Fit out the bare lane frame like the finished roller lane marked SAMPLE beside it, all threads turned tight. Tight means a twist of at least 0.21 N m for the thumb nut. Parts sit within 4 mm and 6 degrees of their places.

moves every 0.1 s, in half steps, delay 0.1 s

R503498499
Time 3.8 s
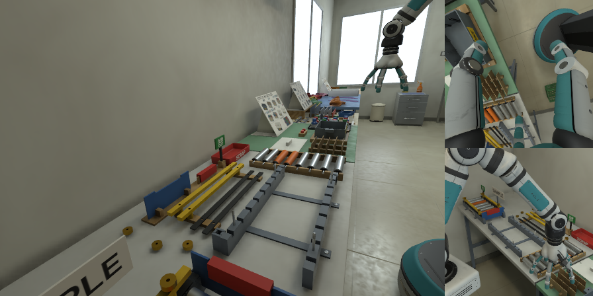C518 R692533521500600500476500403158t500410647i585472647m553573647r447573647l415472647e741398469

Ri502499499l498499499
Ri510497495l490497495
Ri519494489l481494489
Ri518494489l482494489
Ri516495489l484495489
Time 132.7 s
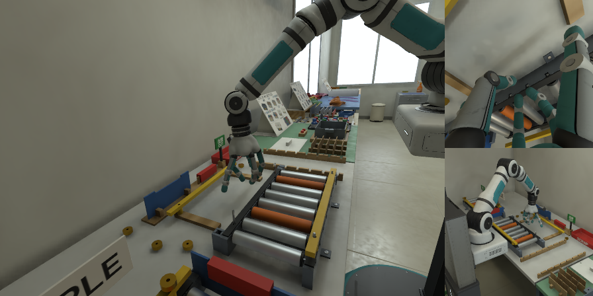C518 R512586417509599492585489449027t500479646i606465635m513517646r487518646l396466637e588460413

R450488588506500507500l494498495
R450488588506500507500i504499496l497499497
R449488589506500507500
R452490588506500507500
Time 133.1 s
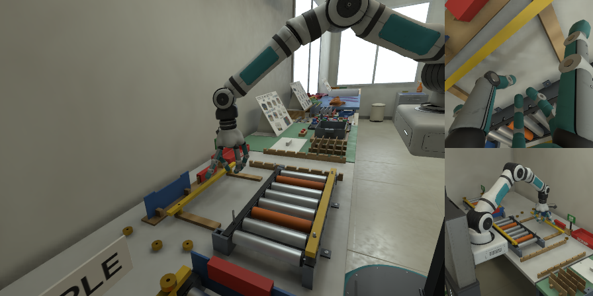C518 R501584436505600496586494449028t500478647i609464632m513518647r487518646l390464631e584467421

R454490585506500507500l497499497
R463496567504500506500
R475506544502500505500
R489512521
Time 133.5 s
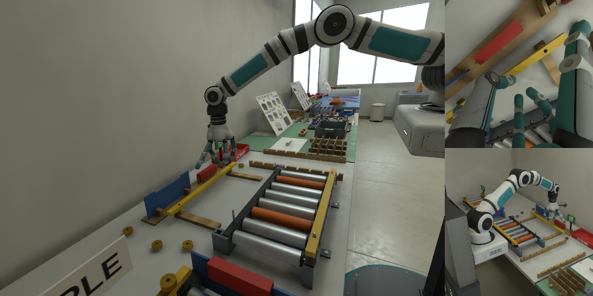C518 R492584452501600499586499449028t500478647i609464632m513518647r487518646l389464631e581476428

hold
hold
hold
hold
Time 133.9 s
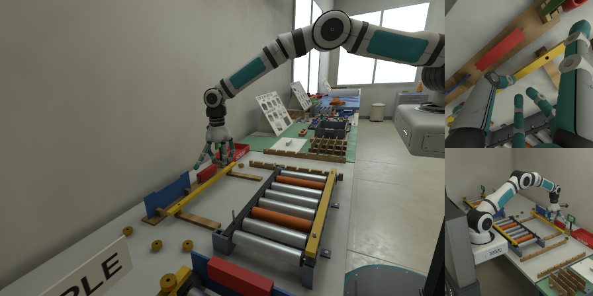C518 R490585453500600499586500449028t500478647i609464632m513518647r487518646l389464631e580479429

R490504478
R475512457502500501500
R464520437
R460524431
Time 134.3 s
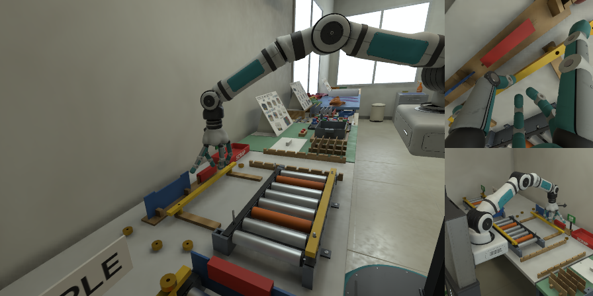C518 R487587447500600500586500449028t500478647i609464632m513518647r487518646l389464631e579482427

R464530437
R472534449
R485534470
R496530490
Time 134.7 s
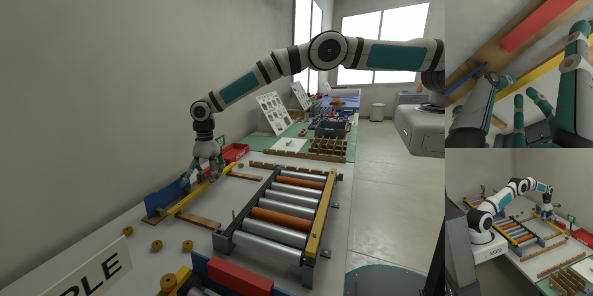C518 R479594435500600501586500449028t500478647i609464632m513518647r487518646l389464631e574493421

R502518501
hold
hold
hold
hold
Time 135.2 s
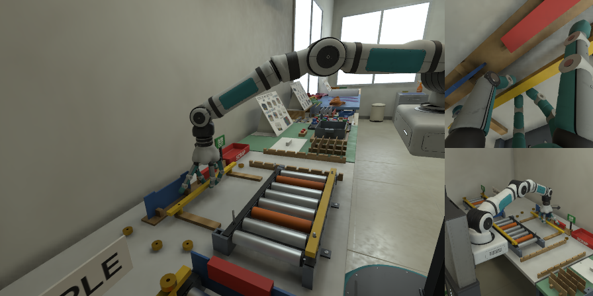C518 R479598435500600500586500449028t500478647i609464632m513518647r487518646l389464631e573497421

Rt500503500m499498500l499500498
Rt500506500m497496500r503497501
R503498499m497496500
Rt500506500m497495500r503496500l497499497
Rt500501499m498497499r504495499
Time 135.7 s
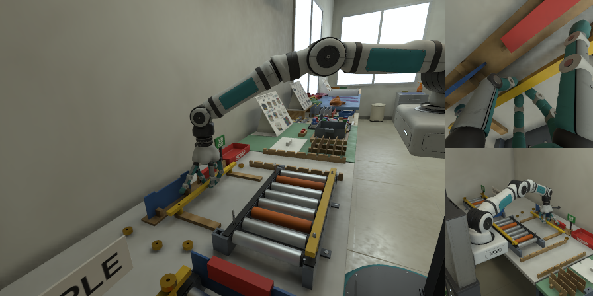C518 R479598434500600500586500449021t500483647i609464632m511515647r489516647l391465633e573497421

Rm500499499r503495499
Rt500509496i503499497m496494496r503495497l497499497
Rt500521489i501500499m490486491r508488492l500500499
Rt500530480i498501502m485479484r513481484l503501502
Rt500530477i495502504m486477482r514478482l505501504
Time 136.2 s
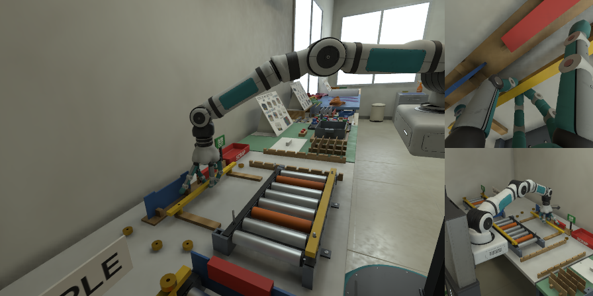C518 R478598434500600500586500449016t500485647i609464633m508514646r492514647l391465633e573497420

R504492500t500529478i494502504r512477483l504501503
R513478495i495502504m489476483l503501502
R523464486i494502504
R545454469499500502500i494502504r511477483
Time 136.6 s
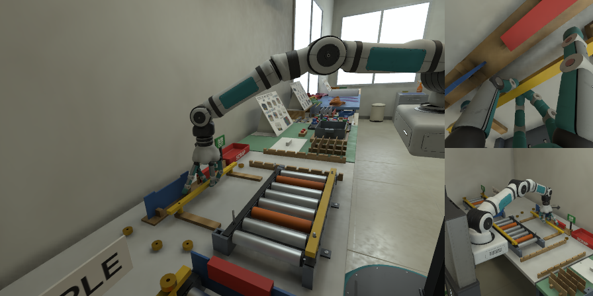C518 R479597434500600500586500449013t500486646i603467638m506513646r493513646l400467640e573494420

R564454455497500501500i496501503l498499499
R576452449497500501500i496501503m490476484r510477484
R576454447497500501500
R576454447497500501500i502499499m491475483r510477483l499500499
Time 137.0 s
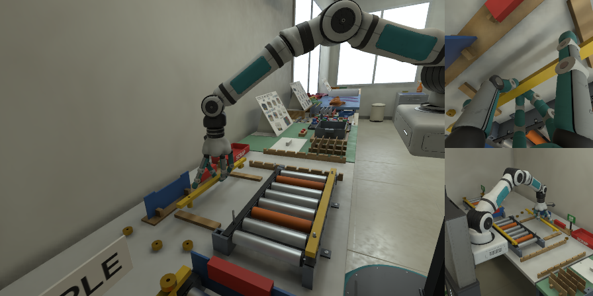C518 R491588425498600499586501449013t500486646i598468641m507513646r493513646l401468641e580474416

R576456447
R576456447497500501500r509476483l501501501
R574456449l503501502
R573456450496500500500
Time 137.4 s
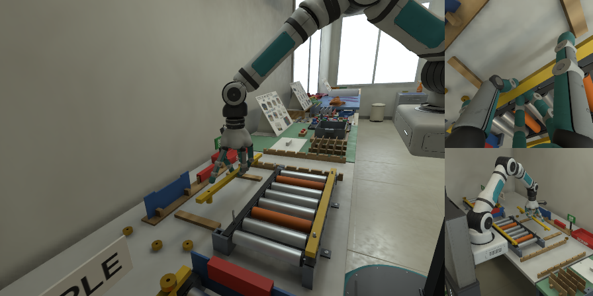C518 R507579414497600498586502449013t500486646i597468642m507513646r493513646l401468640e591456411

R566462456m492475483l501500500
R548480468r508476484l501500500
R527500481
R514506493l503501502
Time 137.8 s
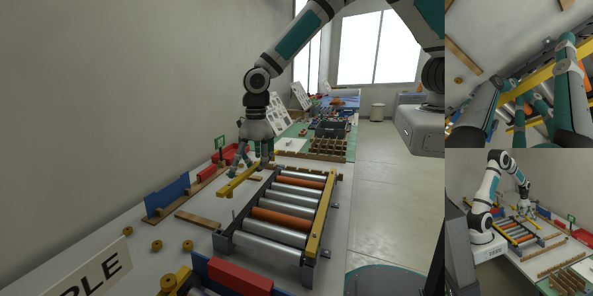C518 R520572405496600496586501448013t500486646i598468642m507513646r493513646l404469642e602445408

R507500499m493475484l504501502
hold
hold
R500502500r507476484l502501501
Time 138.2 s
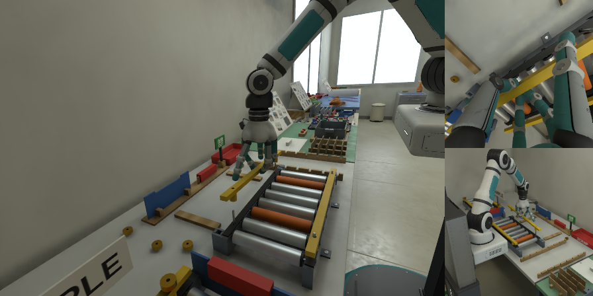C518 R521573404497600496586501448013t500486646i598468642m507513646r493513646l407470644e602445407

R499508502
R500510500
R504508500
R505506498m494475484r506476484l502500500
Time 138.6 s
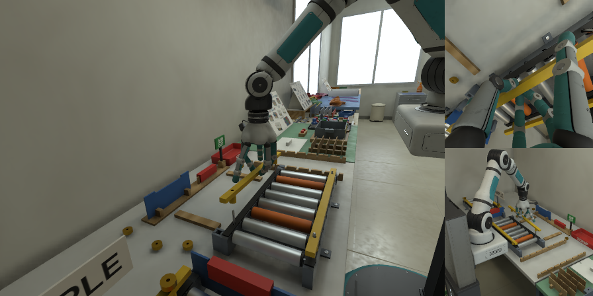C518 R521575404497600496586501448013t500485646i598468642m507513646r493513646l409470645e601446407

R504506500
R504502500
hold
Rm495475485r505476485
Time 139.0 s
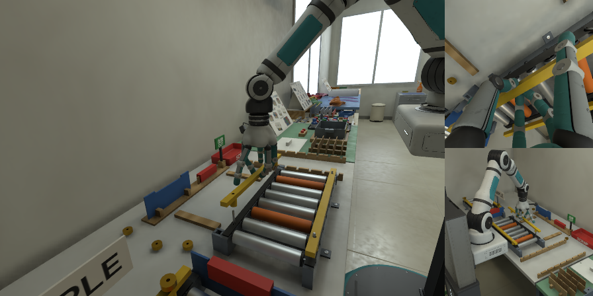C518 R521576403497600496586501448013t500485646i598468642m507513646r493513645l411471645e600446407

hold
R502498501
R502504501504500500500
R500508500507500499500
R500508500507500499500
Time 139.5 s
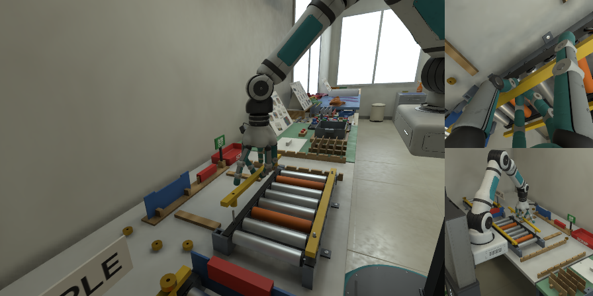C518 R521577403497600497586501448013t500485646i598468642m507512646r493513645l411471645e600447407

R500506500505500498500m496474485r504476486
R502504501504500500500
R500502500503500499500
R500500500503500499500
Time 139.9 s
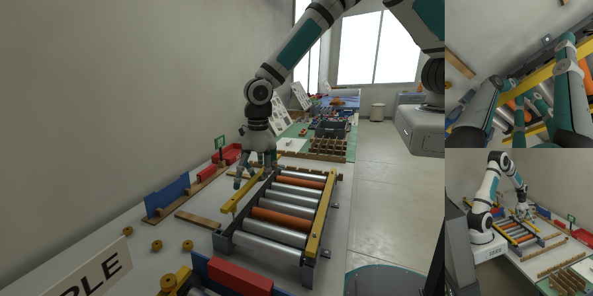C518 R521579403498600501586502449013t500485647i598468642m507512646r492512646l411471645e598448406

R499500502
Rt500530477m497474485r503476486
hold
hold
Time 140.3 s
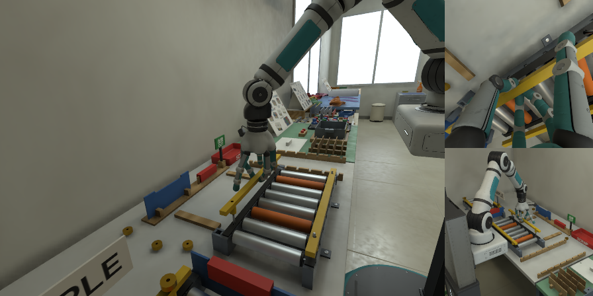C518 R520580403499600503586502449013t500485647i598468642m507512646r492512646l411471645e598449405

R502500501
R504500500499500502500
R504502500m498474485r502476486
R504500500497500501500
R502500501497500501500
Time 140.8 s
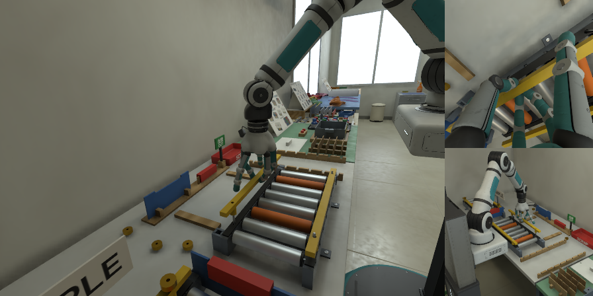C518 R521580403499600502586502449013t500485647i598468642m508512646r492512646l411471645e598449405

R499500502
R503500503499500502500
R506500502m499474486r501476487
R505498504
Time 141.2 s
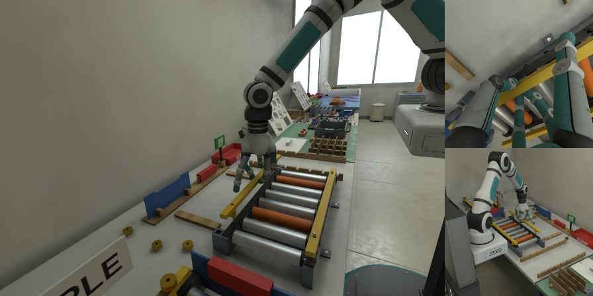C518 R521581403498600501586502448013t500485647i598468642m508512646r492512646l411471645e597449406

R500498504
R501498503
R502498501
hold
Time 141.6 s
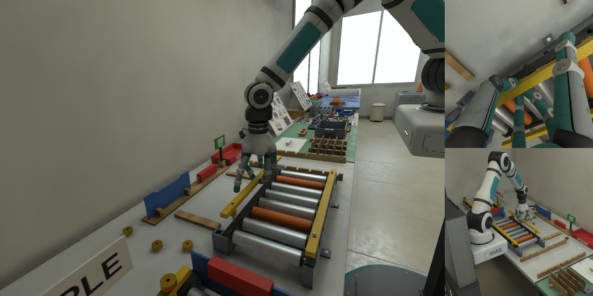C518 R521581403498600501586502449013t500485647i598468642m508512646r492512646l411471645e597449406

Rt500531477m500474486
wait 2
R503498499
R503500499
R500502500503500499500m501474486r500476487
R499502502
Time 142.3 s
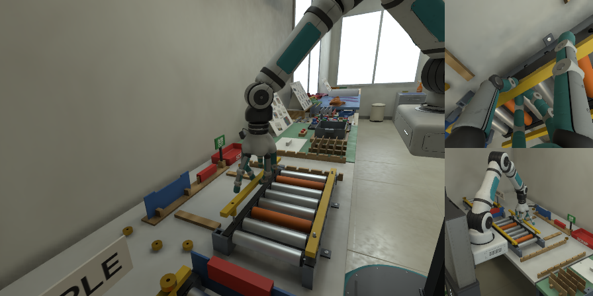C518 R521582403498600501586502448013t500485647i598468642m508512646r492512646l411471645e597449406

R501502498503500499500
hold
hold
R499500502
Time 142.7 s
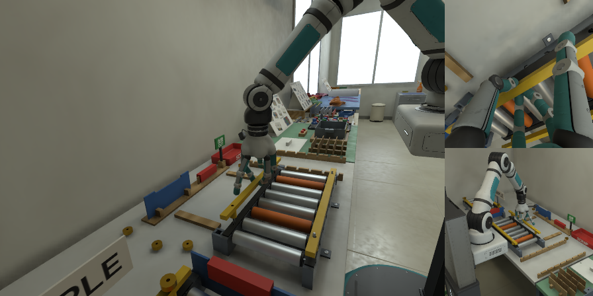C518 R521583403499600503586502448013t500485647i598468642m508512646r492512646l411471645e596450405

R501504503t500531476m502474486r499476487
R501508503
R502510501
R502514501
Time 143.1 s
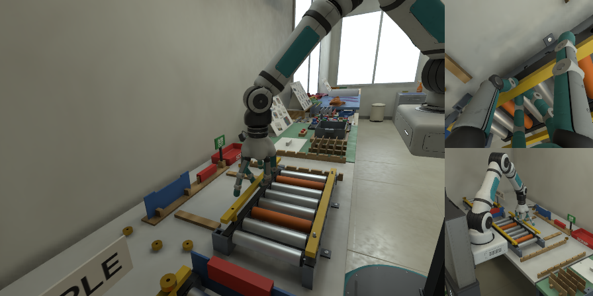C518 R521584403499600503586502448013t500485647i598468642m508512646r492512646l411471645e595451405

R502514501
R501512503500500500500
R501506503r498476487
hold
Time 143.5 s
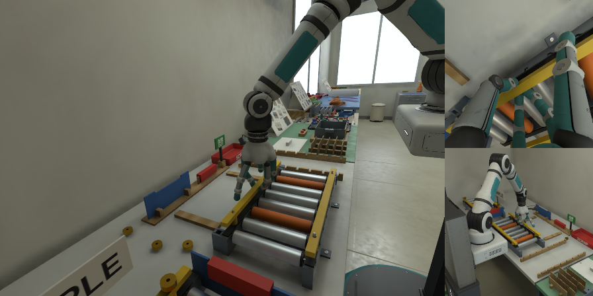C518 R521587403500600503586502448013t500485647i598468642m508512646r492512646l411471645e594453405

hold
R502498501t500525483i501500499m499480490r501483491
Rt500509496i501500500m500494498r500494498
Rt500499500m501500500r499500500
Rm501500500r499500500
Rt500499499m501500499r499500499
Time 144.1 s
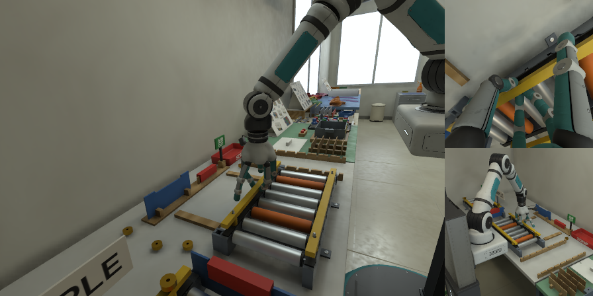C518 R521587403499600503586502448016t500484647i597469642m508513647r492513646l411471645e594453405

Ri499500501m501500499r499500499
Rt500497500i500500501m503502500r497502500l498500499
Rt500494500i505498496m505504500r495504500l491497496
Rt500495500i507498495m506504500r494505501l487496493
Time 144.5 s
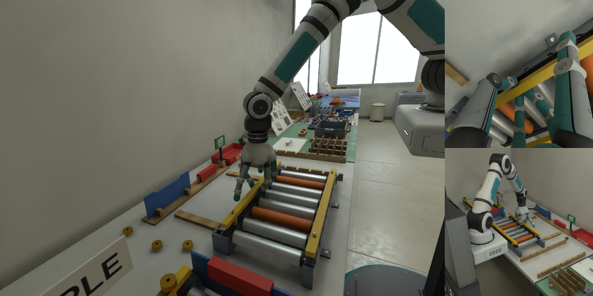C518 R521587403499600503586502448021t500481647i598468641m510515646r490515646l410470644e594453405

Rt500498500i512496491m503503501r497503501l484495490
R504494502m501501501r499501501l487496491
R504470502i506498495l490497492
R502446510i504499497l494498495
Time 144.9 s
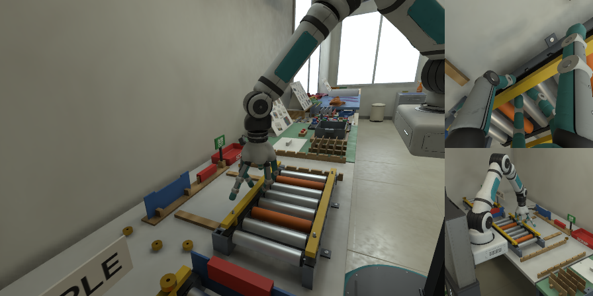C518 R521587403499600503586502448030t500477647i607465635m514519647r486519647l392465634e594453405

R498444540498500499500i504499497l497499497
R497456570496500498500i504499496l496499496
R496476572496500498500i504499497l497499497
R496490555496500500500i504499496
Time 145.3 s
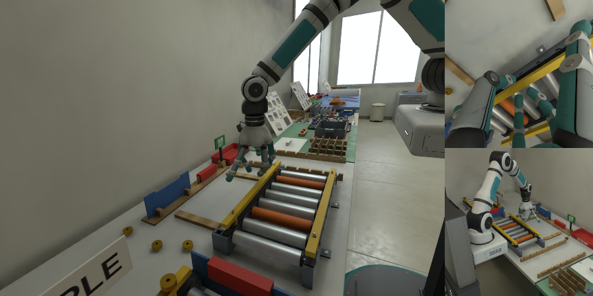C518 R520576413500600501586501448030t500477647i609465632m514518647r486519647l389464631e598448409

R499498528i503499497l497499497
R502498510500500500500
hold
hold
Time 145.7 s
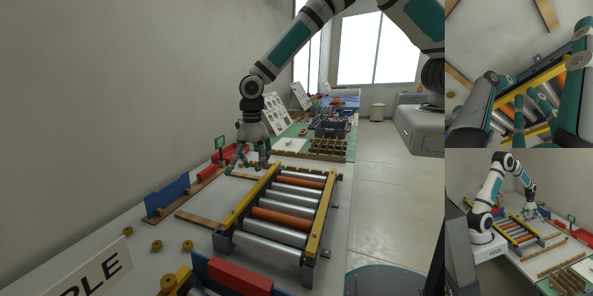C518 R519576418500600500586500448030t500477647i613464629m514518647r486519647l388464630e598449413

hold
R502498501t500490503i496501503m505508503r495507503l502501502
Rt500469506i488504509m518525506r482525506l511504508
Rt500446503i479507514m531543503r469543503l520507513
Rt500447497i478507514m533545497r467545497l522507513
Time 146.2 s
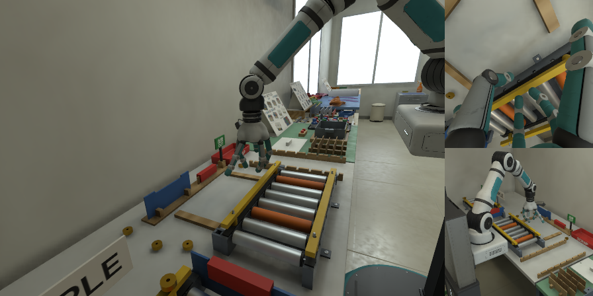C518 R519576418500600500586500448051t500465650i608465633m519527650r481527650l392465634e598449412

Rt500465494i484505509m523532493r477532493
Rt500482494
Rt500492497l503501501
hold
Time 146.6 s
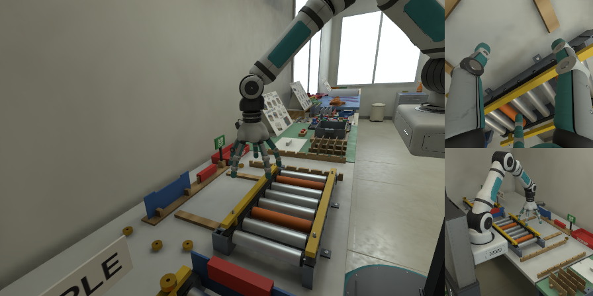C518 R519576418500600500586500448158t500412647i587472646m551570648r449570647l413472646e598449412

Rt500500501m501501500r499501500
R503496503t500506500i498501500m499498500r501498500l502500500
R501490518500504500500t500510500i494502500m496495500r504495500l505501500
R499486539500510500500t500511500i492503500m494493500r506492500l508502500
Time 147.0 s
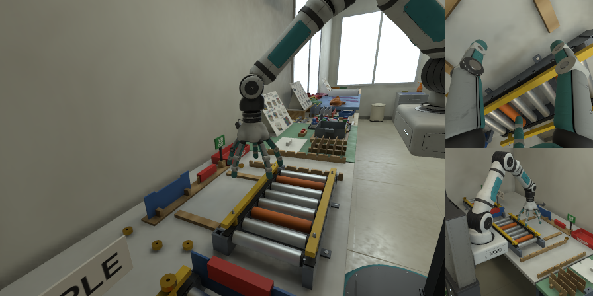C518 R519576418500600500586500448158t500411647i586472646m553572647r447572646l415472647e598449413

R495496568500518500500t500510500i491503500m494492500r506492500l509503500
R494512591500524500500t500508500i490503500m494492500r506492500l509503500
R494520602500528500500t500506500i490503500m494491500r506492500l510504500
R494522602500528500500t500504500i490503500m494491500r506491500l510504500
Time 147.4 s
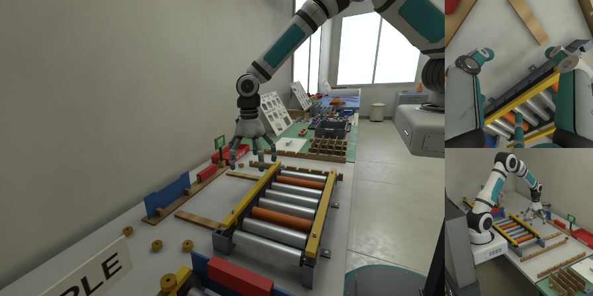C518 R518576431500600500579500438137t500424647i574476647m545562647r455562647l426476647e597450418

R494520602502528501500t500505500i490503500m494491500r507491500l510504500
R493520604502528501500t500506500i489503500m494491500r507491500l510503500
R493520604502528501500t500507500i489503500m493491500r507491500l511503500
R493522604502528501500t500508500i489504500m493491500r507490500l511503500
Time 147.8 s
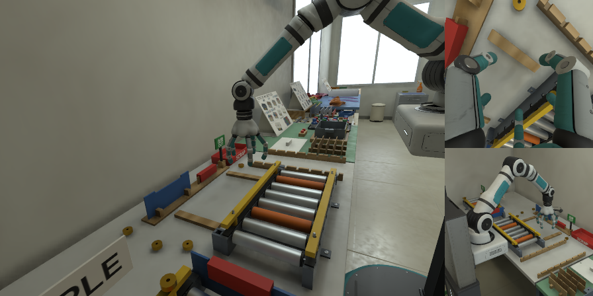C518 R516581453500600500564499423115t500431647i562480647m538552647r463551647l438480647e594457429

R493522604502528501500t500508500i489504500m493490500r507490500l511503500
R491522603502526501500t500508500i489504500m493490500r507490500l511504500
R493522599500526500500t500508500i489504500m493490500r507491500l511504500
R495524589499524502500t500509500i488504500m493490500r507491500l511504500
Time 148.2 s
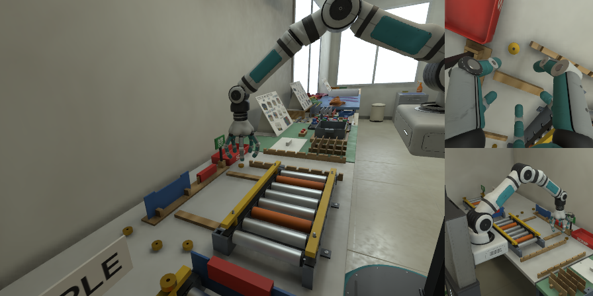C518 R514586475501600500547500412090t500441647i549484647m529540647r471540647l451484647e591466440

R499530558501516503500t500510500i488504500m493491500r507490500l511504500
R499532528502508501500t500511500i488503500m493491500r507490500l511504500
R501520507t500511500i489503500m493491500r507490500l511504500
R502506501t500511500i495502500m497495500r503496500
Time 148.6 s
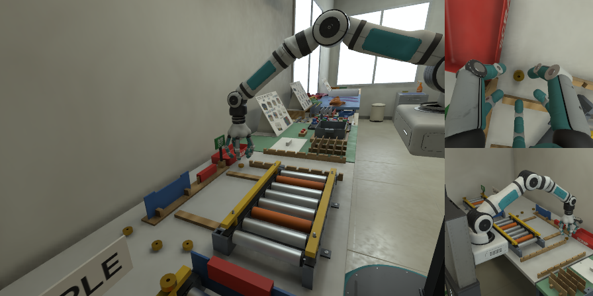C518 R513593488500600500536499407063t500453647i535489647m521529647r479529647l464489647e589476447

Rt500511500i495502500m497495500r503496500l506502500
Rt500511500i496501500l505501500
Rt500506500
Rt500506500
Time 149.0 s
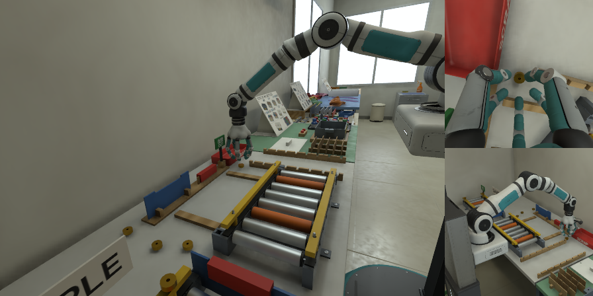C518 R513594489500600500536500407044t500467647i528491647m517523647r484523647l472491647e588476447

Rt500503499i495502498m497496498r503496498l505502498
Rt500503500i499500500m500500499r500499500l500500499
Rm500501500l499500500
Ri502500501r499502501
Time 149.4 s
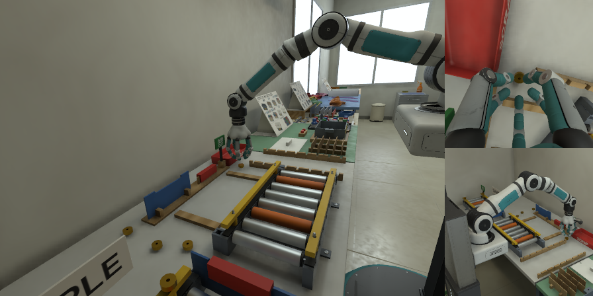C518 R513594489500600500536500407037t500473647i524492646m515521646r485521646l475492646e588476447

hold
Ri501500500
hold
R504500502
R504512502
R504526500
R503534499
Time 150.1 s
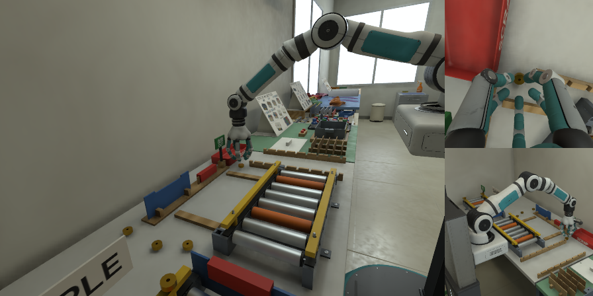C518 R513595489500600500536500407038t500473647i526492647m516522647r484522647l475492647e588477447

R503536499
R502530501
R504524500
R504512502
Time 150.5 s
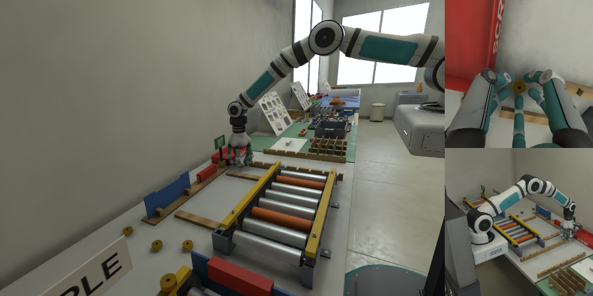C518 R513603489500600500536500407038t500473647i526492647m516522647r484522647l475492647e587482448

hold
hold
R503498499
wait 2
Rt500504500i496501500m498497500r502496500l504501500
Rt500506500i495502500m497496500r503495500l505501500
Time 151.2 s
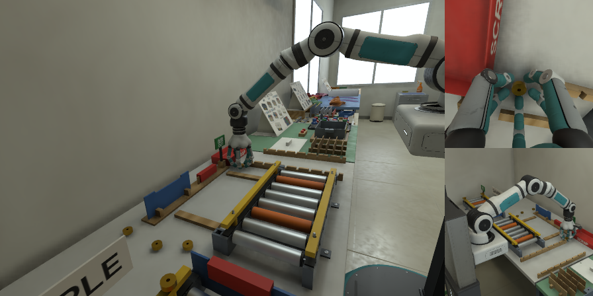C518 R513604488500600500536500407038t500473647i526492647m516522647r484522647l475492647e586483448

Rt500506500i495502500m497496500l505502500
Rt500506500i495502500m497496500r504495500l505502500
Rt500506500i495502500m497496500r504495500l505502500
Rt500502500i494501500m497495500r502497500l506502500
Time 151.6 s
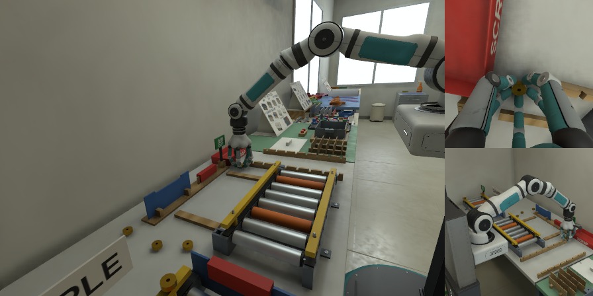C518 R513604488500600500536500407026t500480647i521494647m513518647r487517647l480494647e586483448

Rt500500499i494502500m500499500r500499499l501500500
Rt500507496i493502496m495493496r506492495l507502496
Rt500513494i487504492m491488492r510486492l514504492
Rr510487492l514505492
